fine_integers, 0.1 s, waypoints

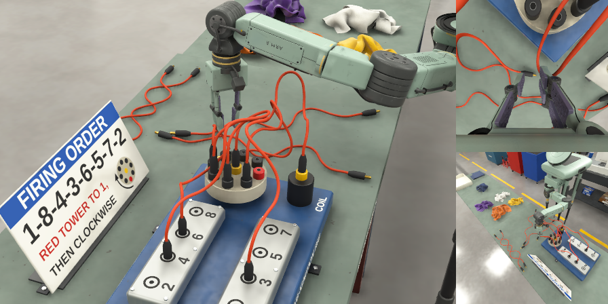R 675 350 134, -3 5 -100, 70 72 1, 28. Base. Camera 137 1489 911, 35 -75 -57, -90 -43 0
67545,34971,13351,-11633,-28664,-504,2807,0,0,0

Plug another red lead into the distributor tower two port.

67766,34683,11974,-11530,-28802,-330,2803,3,52,-1
